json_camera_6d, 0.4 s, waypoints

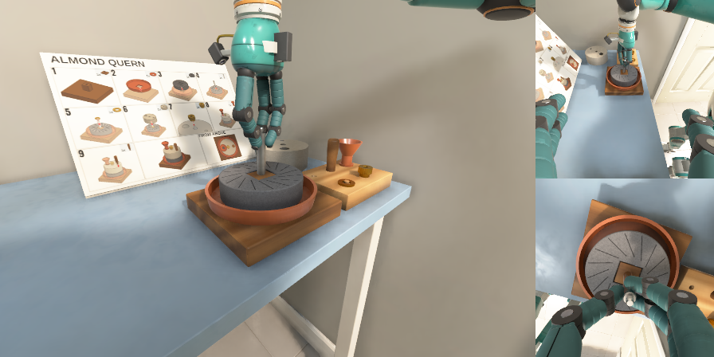R -13 -62 347, 0 93 37, 48 -33 81, 0, tips 0 -8 145, 12 8 145, -12 11 146. L -303 -170 78, 67 34 66, 58 31 -75, 126, tips 0 75 145, 12 -74 147, -12 -74 147. Base. Head -31 22. Camera 1003, 0 -93 -37
{"right": {"position": [-0.013, -0.062, 0.347], "rotation": [-0.875, -0.183, 0.449, 0.485, -0.327, 0.811], "gripper": 0.000, "thumb": [0.000, -0.008, 0.145], "index": [0.012, 0.008, 0.145], "middle": [-0.012, 0.011, 0.146]}, "left": {"position": [-0.303, -0.170, 0.078], "rotation": [0.455, -0.890, -0.009, 0.582, 0.306, -0.753], "gripper": 0.126, "thumb": [0.000, 0.075, 0.145], "index": [0.012, -0.074, 0.147], "middle": [-0.012, -0.074, 0.147]}, "base": [0.000, 0.000, 0.000], "head": [-0.540, 0.382]}

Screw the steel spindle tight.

{"right": {"position": [-0.014, -0.063, 0.350], "rotation": [-0.290, -0.360, 0.887, 0.957, -0.108, 0.270], "gripper": 0.000, "thumb": [0.000, 0.004, 0.139], "index": [0.012, 0.002, 0.143], "middle": [-0.012, 0.000, 0.142]}, "left": {"position": [-0.303, -0.169, 0.078], "rotation": [0.455, -0.890, -0.009, 0.582, 0.305, -0.753], "gripper": 0.126, "thumb": [0.000, 0.075, 0.145], "index": [0.012, -0.074, 0.147], "middle": [-0.012, -0.074, 0.147]}, "base": [0.000, 0.000, 0.000], "head": [-0.540, 0.382]}
